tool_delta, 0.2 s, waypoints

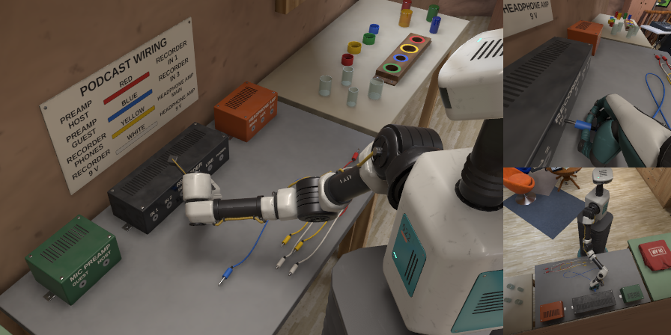R -172 1076 1031, -43 89 17, 61 15 78, 3, tips 18 34 106, 19 58 108, 6 46 63, -10 43 56, -22 42 51. Base. Camera 1106, 0 67 74, 100 0 0

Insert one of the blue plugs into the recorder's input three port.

R503499502500500500497t501512494i502488493m500500501r499499501l500500501 B500500500
